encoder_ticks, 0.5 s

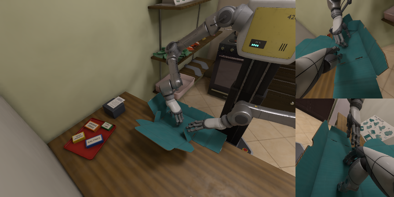R joints 9 55 -39 108 70 -46 -37, 474 -295 878, 1 0 -100, 40 92 1, 68, tips 12 7 134, 25 92 135, 7 91 135, -11 93 131. L joints 33 23 -72 101 29 -49 13, 475 -83 893, 1 -3 -100, -36 93 -3, 39, tips 30 -104 101, 29 -154 104, 5 -166 110, -20 -155 107. Torso joints 932. Base. Camera 1059 24 1599, -56 -54 -63, -65 75 -7
2156,2676,1601,3275,2845,1524,1623,68,12,7,134,25,92,135,7,91,135,-11,93,131,2429,2304,1224,3195,2383,1488,2199,39,30,-104,101,29,-154,104,5,-166,110,-20,-155,107,932,0,0,2048

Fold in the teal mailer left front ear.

2155,2671,1598,3254,2868,1536,1588,66,12,9,134,25,91,136,6,92,135,-11,93,131,2303,2360,1238,3404,2206,1412,2306,40,30,-104,101,29,-155,105,5,-165,111,-20,-157,104,930,0,0,2048
